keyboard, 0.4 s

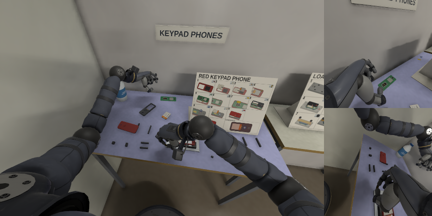R 18 498 266, -2 100 0, -82 -1 57, 2, tips 17 34 106, 18 58 107, 7 44 67, -10 42 60, -21 40 54. L -39 430 597, 60 80 -7, -40 22 -89, 28, tips 16 -17 107, 16 -77 108, 6 -44 74, -10 -40 66, -22 -39 60. Base. Head 17 45. Camera 552, 0 71 70, 100 0 0

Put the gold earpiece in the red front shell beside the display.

R> d50 r13 w15 i8 e24 x2 thumb 0 1 0 index 0 -2 0 little 0 0 1 L> x1
